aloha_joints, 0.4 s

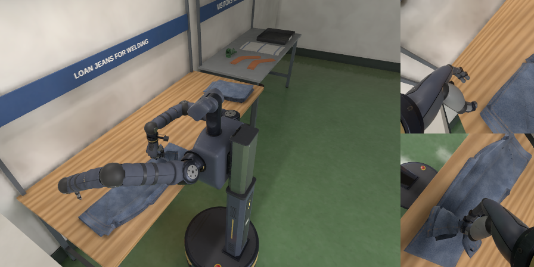R joints 86 5 -81 99 87 -97 3, 389 47 128, 0 -57 -82, 0 82 -57, 2, tips 14 31 125, 21 48 125, 5 48 126, -12 47 121, -27 49 109. L joints -34 129 -5 80 2 30 113, 576 500 153, 8 -3 -100, -94 34 -9, 60, tips 15 -10 124, 24 -84 125, 6 -84 125, -10 -40 66, -21 -39 60. Torso joints 623. Base. Camera -436 824 1184, 44 -64 -63, -84 -54 -4
[-0.596, 2.252, -0.081, 1.392, 0.033, 0.530, 1.977, 0.62, 0.015, -0.010, 0.124, 0.024, -0.084, 0.125, 0.006, -0.084, 0.125, -0.010, -0.040, 0.066, -0.021, -0.039, 0.060, 1.495, 0.089, -1.421, 1.723, 1.514, -1.686, 0.052, 0.03, 0.014, 0.031, 0.125, 0.021, 0.048, 0.125, 0.005, 0.048, 0.126, -0.012, 0.047, 0.121, -0.027, 0.049, 0.109, 0.623, 0.000, 0.000, 0.000]

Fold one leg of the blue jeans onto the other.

[-0.595, 2.253, -0.081, 1.393, 0.033, 0.529, 1.977, 0.62, 0.015, -0.009, 0.124, 0.024, -0.084, 0.125, 0.006, -0.084, 0.125, -0.010, -0.041, 0.066, -0.021, -0.039, 0.059, 1.493, 0.016, -1.470, 1.642, 1.507, -1.720, 0.048, 0.00, 0.019, 0.069, 0.107, 0.018, 0.028, 0.115, 0.005, 0.037, 0.119, -0.012, 0.047, 0.122, -0.027, 0.049, 0.109, 0.623, 0.000, 0.000, 0.000]
